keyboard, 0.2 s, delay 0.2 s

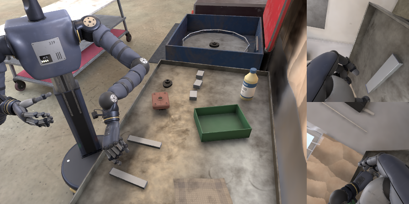R -419 491 602, 96 -8 28, 29 10 -95, 96, tips 15 -12 123, 21 106 124, 4 106 125, -13 107 122, -28 104 102. L -165 691 511, 50 83 -25, 38 5 93, 30, tips 15 -16 124, 15 -78 125, 6 -44 74, -10 -40 66, -21 -39 60. Camera 787, -4 64 77, 100 7 0

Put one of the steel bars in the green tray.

L> a3 f10 s10 e1
